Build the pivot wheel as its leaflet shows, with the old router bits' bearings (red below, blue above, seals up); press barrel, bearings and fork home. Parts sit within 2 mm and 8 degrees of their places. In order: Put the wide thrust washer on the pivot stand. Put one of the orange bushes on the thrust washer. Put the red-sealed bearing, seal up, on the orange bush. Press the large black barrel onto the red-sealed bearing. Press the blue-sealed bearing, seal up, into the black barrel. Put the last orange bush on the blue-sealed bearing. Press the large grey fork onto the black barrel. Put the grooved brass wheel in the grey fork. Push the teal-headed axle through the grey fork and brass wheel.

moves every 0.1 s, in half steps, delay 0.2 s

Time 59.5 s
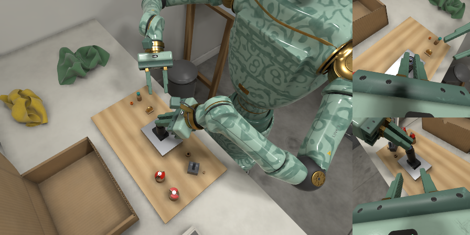C559 R486644358511557419401500486041e481626473 L487645331427563527535500594011e587639290

R454514516504464502500 L562490481501498504500
R453514518505462503500 L576502480502496506500
R454518516504462505500 L582508477503496507500e590524484
R453526518504462505500 L576510480502496506500
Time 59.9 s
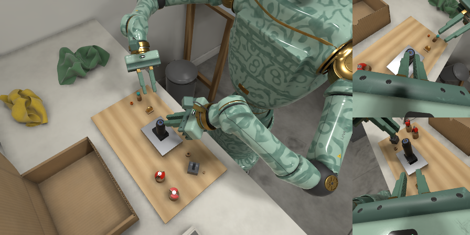C559 R477647361529560426407500464023e480625470 L497641327425561526534500594011e599640285

R451534519505462503500 L563510483502498506500
R447544520505462503500 L537506491
R448552519504464505500
R454554519504466505500 L501500502
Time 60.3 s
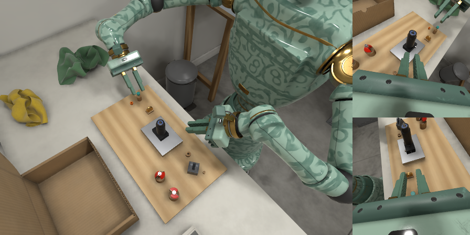C559 R466653366547563438421500439023e477623459 L512643323422557525531500595011e614643283

R463548517505472503500
R478528510504484505500
hold
hold
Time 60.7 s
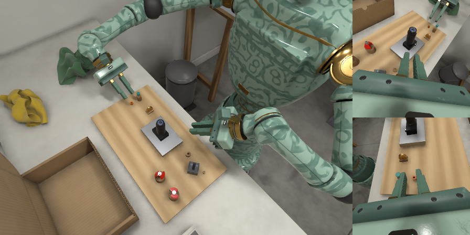C559 R457663369559565451436500423023e477621445 L513643323422557526532500595011e615643283

hold
hold
hold
R511516491
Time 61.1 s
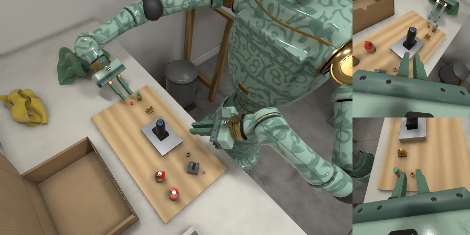C559 R456664369558566452437500422023e477620445 L513643323422557526532500595011e615643283

R520530484
R519528485
R511518491
hold
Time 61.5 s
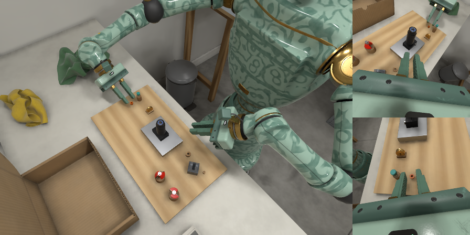C559 R459668367558566453437500422023e478623444 L513643323422557526532500595011e615643283

R503502500
hold
R501498502500500500487
hold
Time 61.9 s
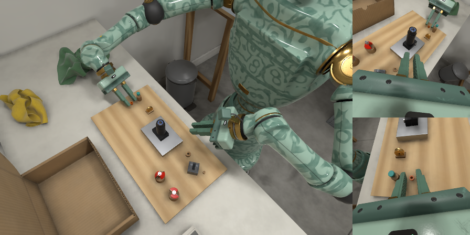C559 R460669366558566452437500422023e478624444 L513643323422557526532500595011e615643283

hold
R500500500
R500500500500500500497
R502500499500500500507
hold
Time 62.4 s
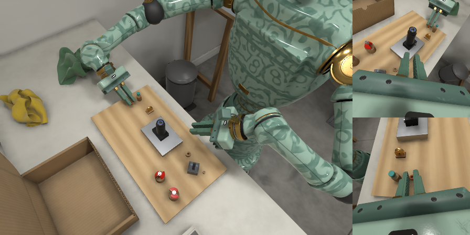C559 R460669367558566452437500422011e478624444 L513643323422557526532500595011e615643283

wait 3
R509478492500504500500
R521458481500510500500
R538446464500522500500
R554440449500532500500
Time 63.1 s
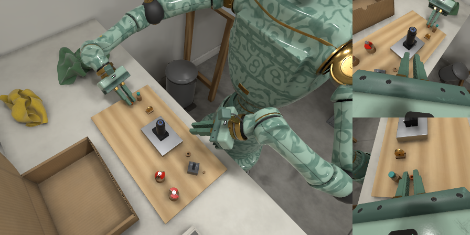C559 R461667365557566451435500424011e477623446 L513643323422557526532500595011e615643283

R562436440499536498500
R563434439499538498500
R563434439499538498500
R563436441499538498500
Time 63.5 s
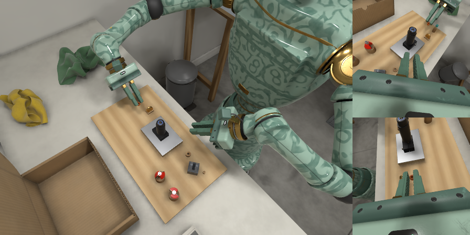C559 R472654354545566440420500440011e477623452 L513643323422557526532500595011e615643283

R557444446499534498500
R547452457497528500500
R528470475
R511490491499506498500
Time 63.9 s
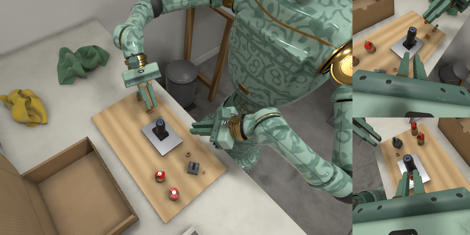C559 R484642342528566430407500463011e477620449 L513643323422557526532500595011e615643283

hold
R501500502500500500500
R502498499
R505502483
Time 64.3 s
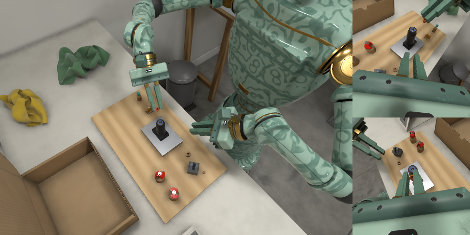C559 R487640339525565429405500468011e477620449 L513643323422557526532500595011e615643283

R510506468
R511506466
R509504472
R507502484
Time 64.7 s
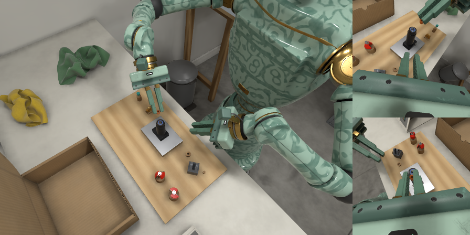C559 R488640335525566429406500467011e477620443 L513643323422557526532500595011e615643283

R505504491
R502508496
R502510499
R501512502
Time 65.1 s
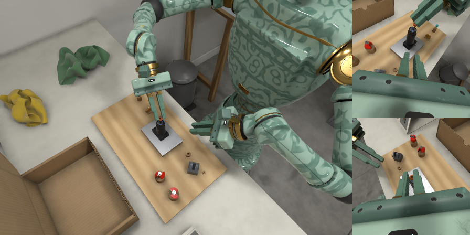C559 R489641331525566429405500467011e477621441 L513643323422557526532500595011e615643283

R501516502
R500520500
R502524499
R502524499
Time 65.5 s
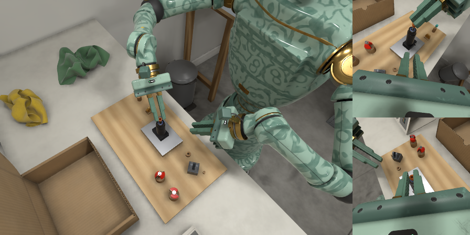C559 R489642332524565428405499468011e478622442 L513643323422557526532500595011e615643283

R502524499
R501510502 L500498500
hold
hold
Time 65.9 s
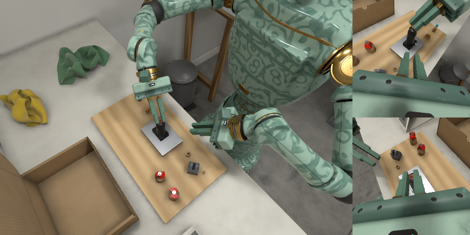C559 R489645331525565428405500467011e478623441 L513643323422557526532500595011e615643283

R501506502503500500511
hold
hold
hold
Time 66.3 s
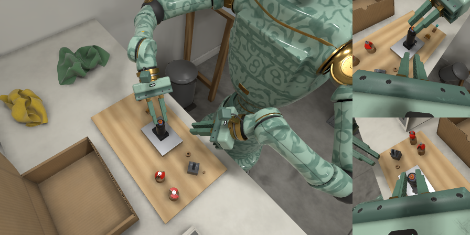C559 R489646331524566429405500468022e478623441 L513643323422557526532500595011e615643283

R500502503 L502502496500498500540
R494492518 L511518473499496496540
R489482537 L523536446498492491522
R489480553497506500500 L531548426498490488500
R493490565493512498500 L534554418496488488500
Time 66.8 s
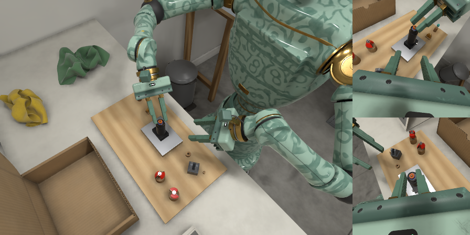C559 R488645334524566429405500468022e477622445 L514646319423559524530500596053e620642282

R495498573490518498500 L531552421496488488500
R496504578489522496500 L526544433497490490500
R498506571489520496500 L515524462
R499506560490516498500 L507508487
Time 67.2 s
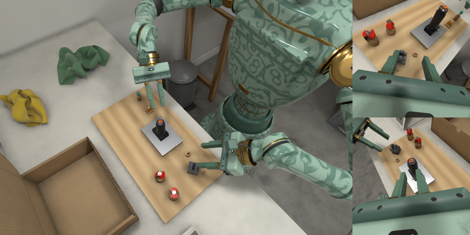C559 R487643348517562423402499478022e478625464 L521657302427566516522500598054e630639281

R499502534 L502500499
hold
R502500499
hold
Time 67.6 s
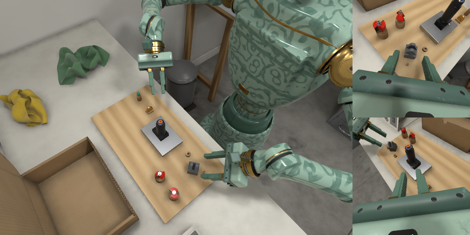C559 R486644358510557419401500487022e481626474 L522659299427567515520500598054e632639281

L497502503
L484514505
L472526507
R500500500500502500500 L465532508
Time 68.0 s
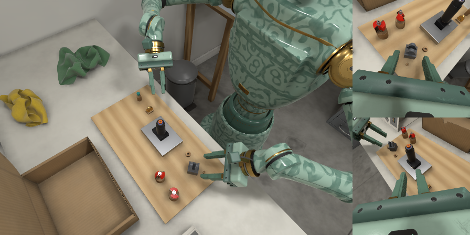C559 R486644358511557419401500487022e481626474 L522660299427567515520500598054e630640282

L468530508
R501500502500500500500 L477522506
L488514504
L496508501
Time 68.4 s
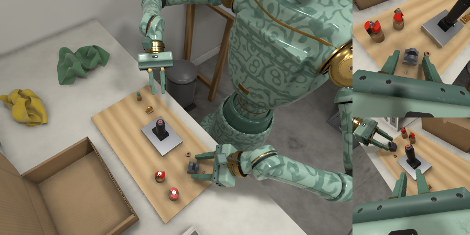C559 R486644358510557419401500488022e481626474 L515666301427567515520500598054e624645284

hold
hold
L501498502500500500460
L501498502500500500460
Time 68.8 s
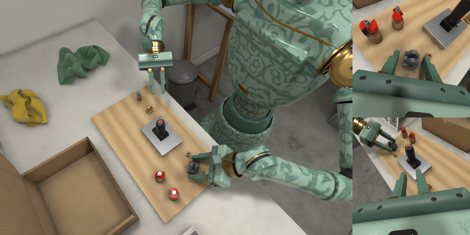C559 R486644358510557419401500488022e481626474 L514668301427567515520500598054e623646284

L500498500500500500460
L500498500500500500490
L501500502500500500490
L501500502500500500490
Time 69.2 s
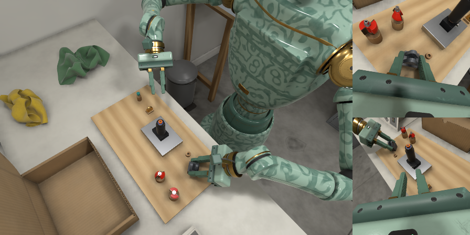C559 R486644358510557419401500488022e481626474 L514668301427567515520500598034e623645284

hold
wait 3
L498480504500504500500
L493462508500510500500
L484452518499520498500
